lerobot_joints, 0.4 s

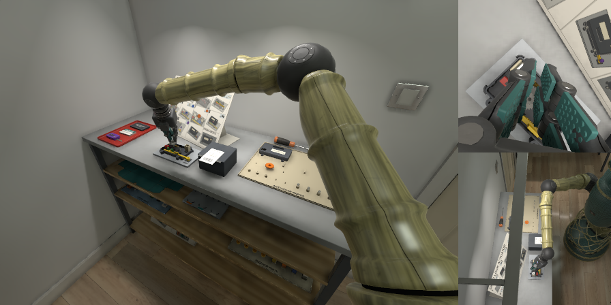R joints 119 6 58 76 -79 -65 73, 921 102 83, 42 -7 -90, -16 -99 0, 10. Torso joints 482. Base. Camera 138 -16 490, 82 -14 -55, -17 -98 0
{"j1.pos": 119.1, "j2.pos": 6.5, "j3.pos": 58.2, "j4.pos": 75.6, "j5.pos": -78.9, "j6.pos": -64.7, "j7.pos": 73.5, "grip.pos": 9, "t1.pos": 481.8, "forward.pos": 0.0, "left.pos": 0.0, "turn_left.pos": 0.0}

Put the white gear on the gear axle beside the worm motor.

{"j1.pos": 117.7, "j2.pos": 6.4, "j3.pos": 59.0, "j4.pos": 73.3, "j5.pos": -76.2, "j6.pos": -66.2, "j7.pos": 70.6, "grip.pos": 0, "t1.pos": 481.9, "forward.pos": -0.1, "left.pos": 0.0, "turn_left.pos": 0.0}
